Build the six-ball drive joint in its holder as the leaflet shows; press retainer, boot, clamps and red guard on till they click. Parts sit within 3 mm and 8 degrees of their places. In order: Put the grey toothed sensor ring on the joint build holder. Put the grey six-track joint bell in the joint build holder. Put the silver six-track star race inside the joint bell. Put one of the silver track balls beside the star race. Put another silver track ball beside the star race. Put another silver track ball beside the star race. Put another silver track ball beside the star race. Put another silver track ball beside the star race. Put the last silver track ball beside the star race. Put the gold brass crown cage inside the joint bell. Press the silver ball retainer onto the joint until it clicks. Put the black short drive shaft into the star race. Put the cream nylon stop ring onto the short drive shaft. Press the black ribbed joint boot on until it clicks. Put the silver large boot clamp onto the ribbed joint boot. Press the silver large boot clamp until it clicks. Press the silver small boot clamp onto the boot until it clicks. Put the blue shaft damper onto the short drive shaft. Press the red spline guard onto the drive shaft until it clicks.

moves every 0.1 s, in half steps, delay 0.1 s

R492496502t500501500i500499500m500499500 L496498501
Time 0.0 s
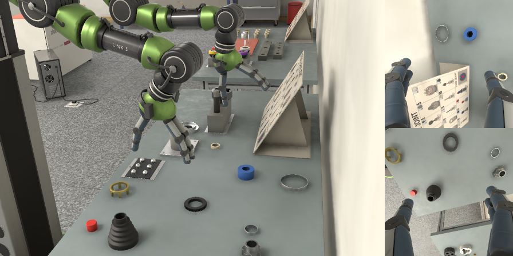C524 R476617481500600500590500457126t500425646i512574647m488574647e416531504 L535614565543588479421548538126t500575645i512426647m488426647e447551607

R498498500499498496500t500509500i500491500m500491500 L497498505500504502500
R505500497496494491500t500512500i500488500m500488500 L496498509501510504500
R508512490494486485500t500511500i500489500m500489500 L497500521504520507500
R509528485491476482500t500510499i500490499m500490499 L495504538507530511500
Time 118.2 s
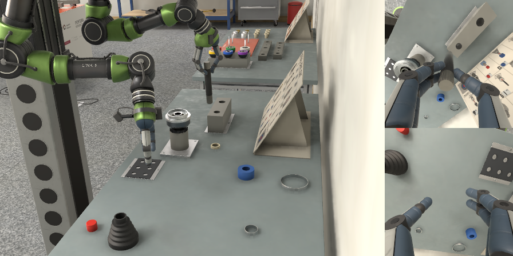C524 R464637518500600500492500600061t500461646i512538646m488539646e377567530 L508611627501600500594499535013t500515644i512485646m488484646e412575647

L405436394
L405456392
L405480392
L410500399
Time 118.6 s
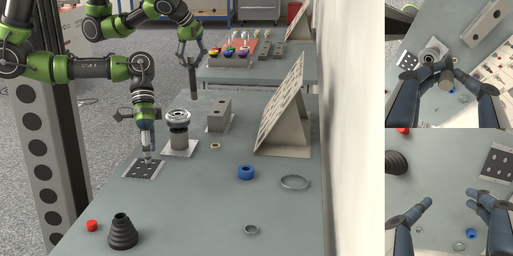C524 R463637518500600500492500600061t500461646i512538646m488539646e377567530 L494602611501600500594499535013t500515644i512485646m488484646e411574653

L424514418
L444516442
L467512467
hold
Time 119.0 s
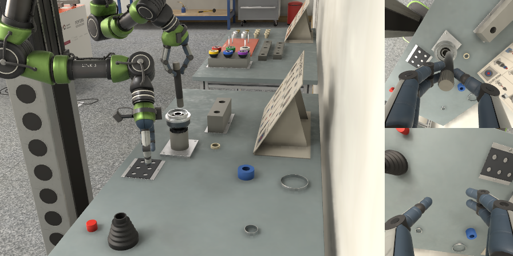C524 R463637518500600500492500600061t500461646i512538646m488539646e377567530 L482604598501600500594499535013t500515644i512485646m488484646e415574657

hold
L498498499
hold
hold
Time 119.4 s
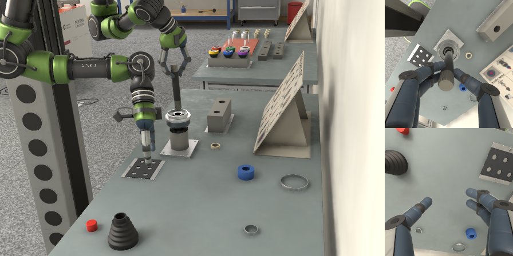C524 R463637518500600500492500600061t500461646i512538646m488539646e377567530 L482604598500600500594500535013t500515644i512485646m488484646e415574657

L500508500499500504500t500480491m500518492
L500518502498500507500
L500528502498500507500
L500532500
L500536500
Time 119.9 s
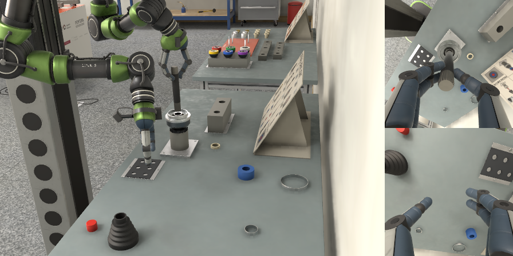C524 R463637518500600500492500600061t500461646i512538646m488539646e377567530 L482608598497600499594503535013t500515644i512485646m488484646e415574657

L498538500
L498538500
L498536500
L498526500
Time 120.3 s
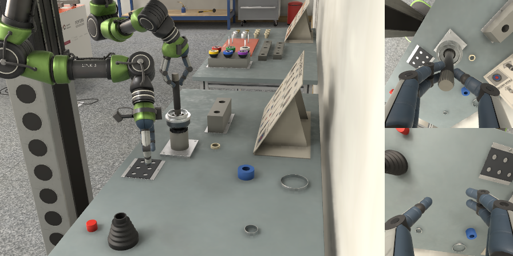C524 R463637518500600500492500600061t500461646i512538646m488539646e377567530 L482613598497600499594504535013t500515644i512485646m488484646e414574658

hold
hold
hold
hold
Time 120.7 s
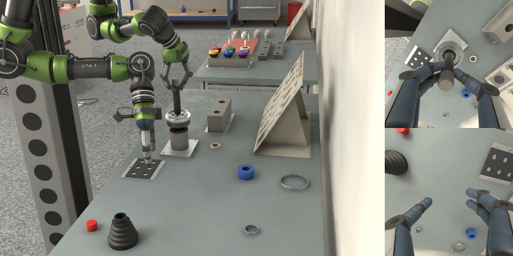C524 R463637518500600500492500600061t500461646i512538646m488539646e377567530 L482617598497600499594503535014t500515645i512485646m488484646e414574658

L498500500t500490496i500509496m500510496
Lt500500501i500501500m500501500
Lt500501500i500499500m500499500
Lt500502500i500497500m500497500
Lt500503499i500496500m500496500
Lt500508500i500492500m500492500
Lt500515500i500488500m500488500
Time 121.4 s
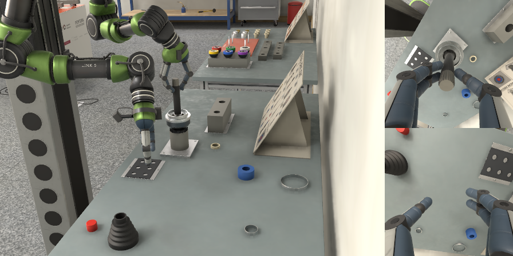C524 R463637518500600500492500600061t500461646i512538646m488539646e377567530 L482617598497600499594503535021t500519645i512481646m488481647e414574658

Lt500511500m500491500
Lt500506500
hold
L500490500
L500472500
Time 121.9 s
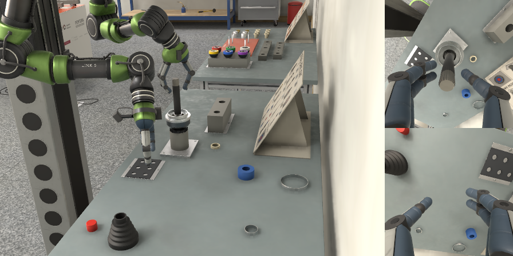C524 R463637518500600500492500600061t500461646i512538646m488539646e377567530 L482617598497600499594503535043t500531645i512470646m488471647e414574658

L501452498500496500500
L502434493500490500500
L506436482500478500500
L510452466500466500500
